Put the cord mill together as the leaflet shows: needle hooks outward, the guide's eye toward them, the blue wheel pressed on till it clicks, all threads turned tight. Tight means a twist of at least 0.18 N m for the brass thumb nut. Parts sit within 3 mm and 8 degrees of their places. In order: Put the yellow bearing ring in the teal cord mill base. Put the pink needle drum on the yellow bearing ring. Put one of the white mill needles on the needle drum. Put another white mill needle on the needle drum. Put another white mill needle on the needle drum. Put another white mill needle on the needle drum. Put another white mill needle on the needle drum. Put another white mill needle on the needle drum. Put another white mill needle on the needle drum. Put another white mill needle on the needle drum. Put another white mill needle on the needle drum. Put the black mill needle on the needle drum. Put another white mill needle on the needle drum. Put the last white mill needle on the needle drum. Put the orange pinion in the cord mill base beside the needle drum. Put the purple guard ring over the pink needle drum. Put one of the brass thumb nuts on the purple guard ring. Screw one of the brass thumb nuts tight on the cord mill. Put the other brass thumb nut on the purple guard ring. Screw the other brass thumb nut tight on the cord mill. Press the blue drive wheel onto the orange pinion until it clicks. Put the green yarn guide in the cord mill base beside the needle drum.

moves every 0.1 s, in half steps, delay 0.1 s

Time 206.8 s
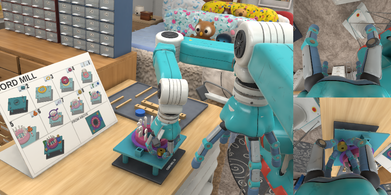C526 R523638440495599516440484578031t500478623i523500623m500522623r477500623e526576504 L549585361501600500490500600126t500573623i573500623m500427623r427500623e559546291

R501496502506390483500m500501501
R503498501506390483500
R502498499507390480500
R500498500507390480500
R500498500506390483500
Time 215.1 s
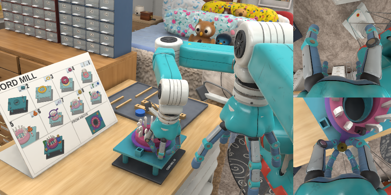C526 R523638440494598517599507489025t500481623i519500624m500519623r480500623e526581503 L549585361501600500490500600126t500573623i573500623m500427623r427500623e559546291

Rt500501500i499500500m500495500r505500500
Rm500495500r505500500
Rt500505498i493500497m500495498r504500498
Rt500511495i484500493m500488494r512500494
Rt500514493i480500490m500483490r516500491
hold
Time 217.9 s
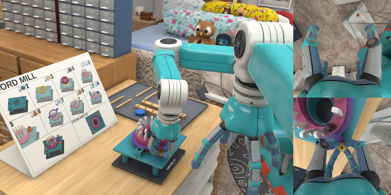C526 R523638440495598517555517418019t500483623i516500623m500515622r484500623e526583503 L549585361501600500490500600126t500573623i573500623m500427623r427500623e559545291

R502496499501480497500t500499500i501500500m500501500r499500500
R502498499501460493500t500498500i503500500m500503500r498500500
R503498501503436490500t500497499i503500499m500504499r497500499
R503498501506416487500t500496499i505500499m500506500r495500499
R502498499507404484500t500496499i505500500
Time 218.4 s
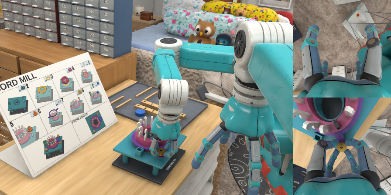C526 R523638440494598517582514445026t500479624i519500623m500519622r480500623e526582503 L549585361501600500490500600126t500573623i573500623m500427623r427500623e559545291

R500498500506400483500t500498500r497500500
R501496502506398483500i502500500
R503496501506398483500
R502498499504406483500
R500498500505416485500
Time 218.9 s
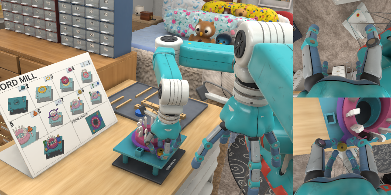C526 R523638440495598517594499535033t500476623i523500623m500523623r477500623e526580504 L549585361501600500490500600126t500573623i573500623m500427623r427500623e559545291

R501496502504438490500e499488498
hold
R502498499500494500500
R502498499
hold
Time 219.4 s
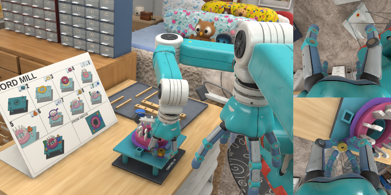C526 R523638440494598517575493565033t500477623i523500623m500523623r477500623e526579503 L549585361501600500490500600126t500573623i573500623m500427623r427500623e559545291

Rt500506500i496500500m500496500r504500500
hold
Ri496500500m500496500r504500500
Rt500506500i496500500m500496500r505500500
Rt500501499i496500500m500496500
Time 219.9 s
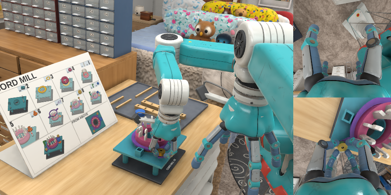C526 R523638440494598517576493565024t500482624i520500623m500519623r481500623e526579503 L549585361501600500490500600126t500573623i573500623m500427623r427500623e559545291

Ri501500500m500496500r505500500
Rt500500499i501500500m500501500r505500500
Rt500506498i494500498m500495498r505500498
Rt500511496i486500494m500488494r511500494
Rt500514494i482500491m500483491r515500491
R503498501499514503500i483500492m500484492
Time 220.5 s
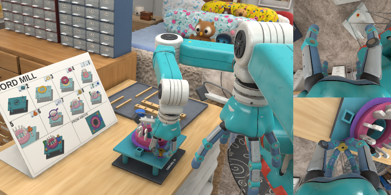C526 R523638440494598517576493565020t500483623i518500623m500517623r485500623e526579503 L549585361501600500490500600126t500573623i573500623m500427623r427500623e559545291

R503498501498538505500m500483492r516500492
R501498502496566510500i485500493m500485492r514500492
R501498502495588515500t500513493i483500492m500483491r516500491
R503498501494600517500t500515492i481500490m500481489r518500489
R503498501494604517500t500516491i480500489m500480488r521500487
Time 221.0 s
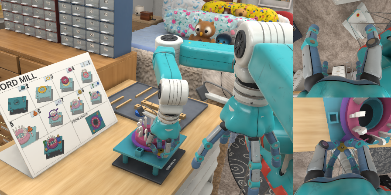C526 R523638440495598517600504507019t500484623i516500622m500516622r485500622e526580504 L549585361501600500490500600126t500573623i573500623m500427623r427500623e559545291

R503498501494600517500i481500490
R503498501495592515500t500517491i484500492m500480489
R503500501496566510500
R500502500498532505500t500512494i482500490
hold
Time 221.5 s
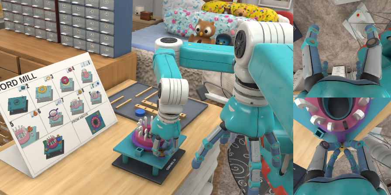C526 R523637440495598517582514444014t500488621i515500621m500516622r484500622e526582503 L549585361500600500490500600126t500573623i573500623m500427623r427500623e559545291

hold
R501502502499514503500
R501502502498524505500
R503502501498530505500e501500502
R503502501496532506500
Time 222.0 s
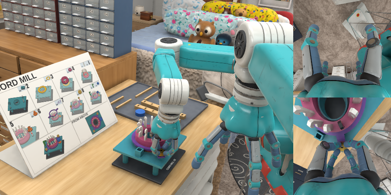C526 R523637440494598518573516433015t500488622i514500621m500516622r484500623e526582503 L549585361500600500490500600126t500573623i573500623m500427623r427500623e559545291

R500504500497522503500
R501504502498510501500t500513491m500480488r519500489
hold
hold
R501506502502498499500t500511494i483500491m500483491r517500491
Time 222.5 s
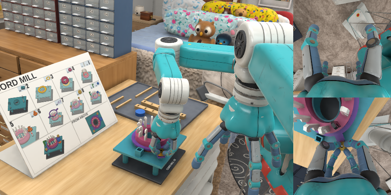C526 R523637440494598517566516426014t500487622i515500621m500514621r485500621e526582503 L549585361501600500490500600126t500573623i573500623m500427623r427500623e559545291

R501506502501490497500t500503497i493500496m500493496r508500496
R501506502502470495500t500493501i504500501m500505501r496500501
R501506502503448490500t500490501i508500502m500509502r491500502
R500504504506424487500t500489502i510500502m500510502r490500502
R498504505505406485500t500490502i511500503r491500502
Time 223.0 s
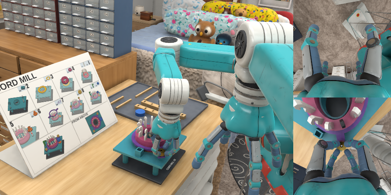C526 R523637440495598517589512456028t500479623i519500622m500520622r479500623e526581503 L549585361500600500490500600126t500573623i573500623m500427623r427500623e559545291

R500500500506398483500t500496501i506500502m500503501r497500501
R502496499506398483500t500501500i501500500
R502496499504400483500t500502500r501500500
R501498502504402483500
R500498500505410485500i499500500
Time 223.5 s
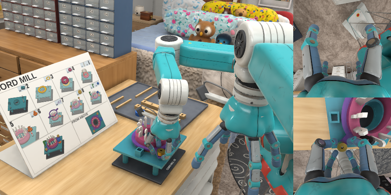C526 R523638440495599516588497547034t500477623i524500623m500524623r476500624e526580504 L549585361501600500490500600126t500573623i573500623m500427623r427500623e559545291

R502496499504424488500
R502496499503454492500
hold
R502498499500498500500
hold
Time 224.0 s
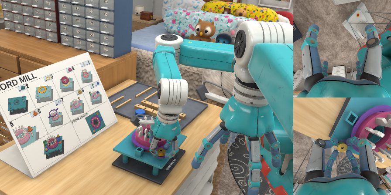C526 R523638440495598517565491575034t500477623i524500623m500524623r476500624e526579503 L549585361501600500490500600126t500573623i573500623m500427623r427500623e559545291

R503498501
hold
hold
R501500502
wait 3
Rt500506500i495500500m500494500r506500500
hold
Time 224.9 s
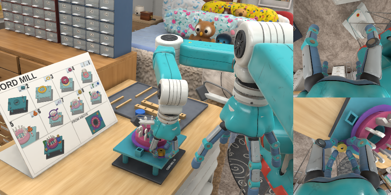C526 R523638440495598516566491575033t500477623i524500623m500524623r476500624e526580504 L549585361501600500490500600126t500573623i573500623m500427623r427500623e559545291

Rt500506500i495500500r506500500
Rt500504500i494500500m500494500r507500500
Rt500500499m500494499r502500499
Rt500503499i498500499m500498499r503500498
Rt500509496i490500495m500490495r512500494
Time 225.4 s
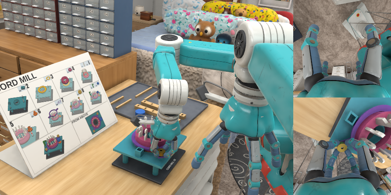C526 R523638440495598516566491575023t500481624i518500624m500518624r481500624e526580504 L549585361501600500490500600126t500573623i573500623m500427623r427500623e559545291

Rt500514494i484500491m500484491r519500491
R503496501499514503500m500483491r519500491e500494500
R503496501499540507500t500514493i482500491m500481490r520500490
R503496501496566512500t500516492i480500489m500479489r521500489
R501496502495588515500t500517490i478500487m500478487r524500486
R501496502494602517500t500515492i481500490m500482490r520500489
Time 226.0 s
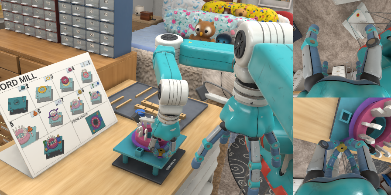C526 R523638440494599516588497547019t500483623i516500623m500515623r484500623e526580504 L549585361501600500490500600126t500573623i573500623m500427623r427500623e559545291

R501496502495606519500t500516492i481500489m500480489r522500488
R501498502494600517500t500516492i480500489m500479488r523500487
R501498502495592515500t500516491m500478487
R498500501496568512500t500518490i482499490m500479487
R498502501498532505500i485499492r525499484
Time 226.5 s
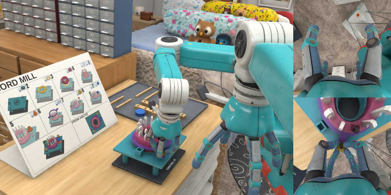C526 R523637440495598517592512462017t500485622i513500621m500516623r483500624e526582504 L550585361500600500490500600126t500573623i573500623m500427623r427500623e559545291

Rt500510494i483500490m500478487r524500486
R501504502500502500500
hold
hold
R501504502499512503500e500494500
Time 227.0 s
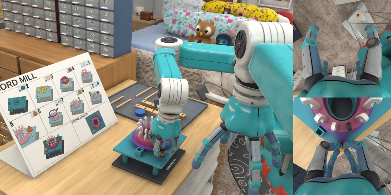C526 R523637440495598517588513455014t500489621i513500621m500516623r483500623e526582504 L549585361500600500490500600126t500573623i573500623m500427623r427500623e559545291

R501504502497522503500
R501504502498528505500
R501504502498530505500
R501504502497522503500
R501504502498510501500
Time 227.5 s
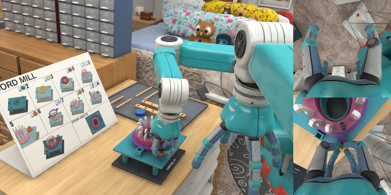C526 R523637440494598517577515438014t500489621i513500621m500516623r483500623e526581504 L550585361500600500490500600126t500573623i573500623m500427623r427500623e559546291

hold
hold
R500506500500498500500t500505497i491500495m500488494r513500494
R500506500499492498500t500501500i499500500m500499500r501500500
R501506502496482495500t500498500i502500500m500501500r499500500
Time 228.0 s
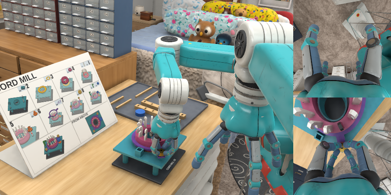C526 R523637440494598518577515439014t500489621i513500620m500516623r483500624e526581504 L550585361500600500490500600126t500573623i573500623m500427623r427500623e559545291

R501506502493470494500t500497500i503500500m500503500r498500500
R501506502493458492500t500495500i505500500m500504499r497500499
R500506500494456491500t500492502i508500502m500505500r495500499
R499506498495470493500t500488504i509500503
Rt500486505i506500502
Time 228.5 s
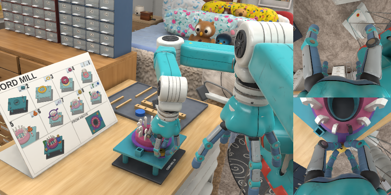C526 R523637441496599512593508464020t500487618i518500621m500521623r478500623e528581507 L550585361500600500490500600126t500573623i573500623m500427623r427500623e559545291

Rt500484506i503500502r499500500
Ri501500501
Rt500500501
Rt500504499r501500500
R502496499
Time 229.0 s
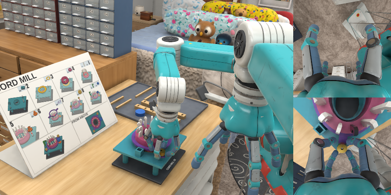C526 R523638440497599511594507466036t500473624i523500623m500523623r476500623e528582507 L549585361500600500490500600126t500573623i573500623m500427623r427500623e559545291

hold
hold
R502496499
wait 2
Rt500505500i495500500m500495500r505500500
hold
Rt500505500i495500500m500495500
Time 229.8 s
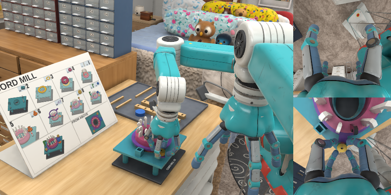C526 R523638440497599511594507466029t500478623i521500623m500521623r479500623e528582507 L549585361501600500490500600126t500573623i573500623m500427623r427500623e559545291

Rt500505500i495500500m500494500r505500500
Rt500505500i495500500m500494500r505500500
Rt500500499i499500500m500499500r503500500
Rt500506497i491500495m500491495r509500496
Rt500512494i482500490m500482490r517500491
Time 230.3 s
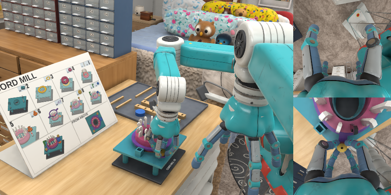C526 R523638440497599510594507466022t500482623i517500624m500517624r482500624e528582507 L549585361501600500490500600126t500573623i573500623m500427623r427500623e559545291

Rt500516491i477500486m500476485r523500486
Rm500478487
R502496499501510502500t500515492m500478487r521500487
R502496499499526503500
R503496501495540504500
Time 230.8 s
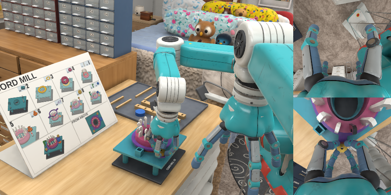C526 R523638440497599511590507458019t500484622i516500623m500516623r484500622e528582507 L549585361501600500490500600126t500573623i573500623m500427623r427500623e559545291

R503496501495550504500
R503496501497542503500
hold
hold
hold
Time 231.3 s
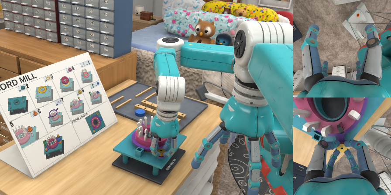C526 R523638440497600509577508436019t500484623i516500622m500516623r484500622e528583508 L549585361501600500490500600126t500573623i573500623m500427623r427500623e559545291

Rt500508497i489500495m500489495r511500495
Rt500500499i499500500m500499500r501500500
Rt500499500i501500500m500501500r499500500
Rt500497500i503500500m500503500r498500500
Rt500497499i504500499m500504499r497500499
R502498499500502500500t500494500i507500500m500507500r495500500
Rr494500500
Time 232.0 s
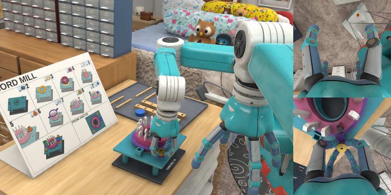C526 R523638440497600509576508435028t500479622i520500622m500520623r480500623e528583508 L549585361501600500490500600126t500573623i573500623m500427623r427500623e559545291

hold
Rr498500500
hold
R500488500
R500472500
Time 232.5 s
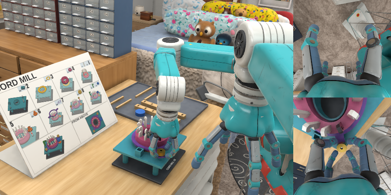C526 R523637440497600509576508435036t500475623i524500623m500524623r475500623e528582508 L549585361501600500490500600126t500573623i573500623m500427623r427500623e559546291

R503454501
R504440505500498500500
R503430518500494500500
R505428539498486501500
R508444568497474499500
